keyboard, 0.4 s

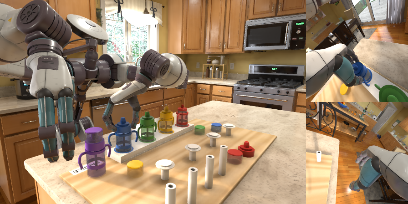R -175 152 372, 1 100 0, 33 0 -94, 80, tips 21 8 154, 34 109 155, 9 108 155. L -110 240 723, 0 100 0, 95 0 31, 53, tips 21 -21 153, 34 -96 154, 9 -93 154. Base. Camera 373, 0 21 98, 100 0 0

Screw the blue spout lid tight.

L> r16 q17 z9 thumb 1 6 0 index 0 -5 0 middle 0 -5 0
